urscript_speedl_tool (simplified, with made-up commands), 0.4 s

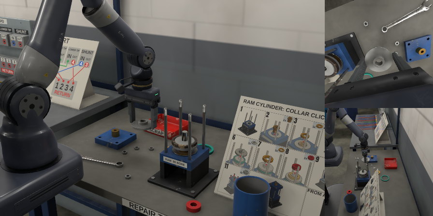R -72 517 1206, 0 100 0, -83 0 56, 78. Base. Camera 665, -1 36 93, 100 2 0

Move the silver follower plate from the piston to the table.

speedl(in_tool([-0.001, 0.005, 0.204, 0.00, 0.00, 0.00]), a=5)
rq_move(109)
set_base([0.000, 0.000, 0.000])
